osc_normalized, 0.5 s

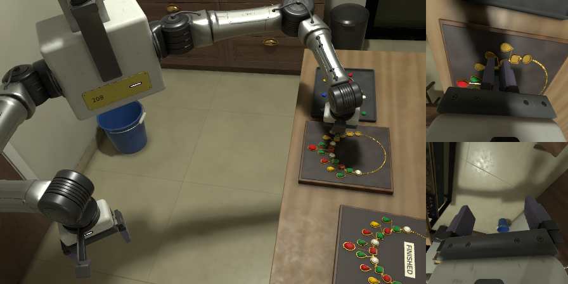R 603 -151 1054, 0 0 -100, 0 -100 0, 94. L 435 578 861, -20 17 -96, 64 77 0, 13. Camera 1068 -1 1742, -65 18 -74, 40 91 -13

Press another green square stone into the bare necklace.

[0.000, 0.000, 0.000, 0.000, 0.000, 0.000, -1.00, 0.007, -0.006, -0.044, -0.002, 0.001, 0.027, 0.99]
